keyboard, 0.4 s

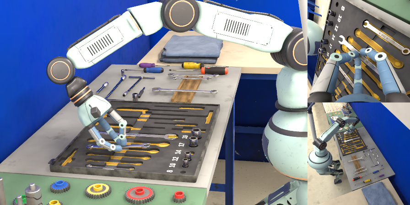R -118 575 1262, 57 81 -14, -79 59 19, 8, tips 0 -8 144, 12 4 147, -13 5 147. Base. Camera 1423, -2 34 94, 100 5 0

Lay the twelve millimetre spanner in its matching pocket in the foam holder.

> a1 f13 w1 j2 x8 thumb 0 1 0 index -1 -1 0 middle 1 -1 -1
